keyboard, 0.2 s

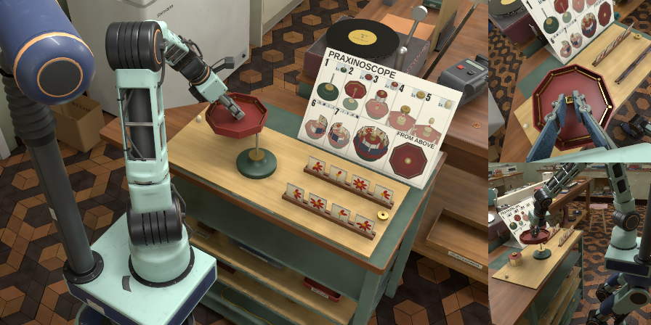R -19 989 1222, 49 84 25, 45 0 -89, 17. Base. Camera 1996, 0 70 71, 100 0 0

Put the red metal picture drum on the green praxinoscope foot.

> d33 s13 e8 x17
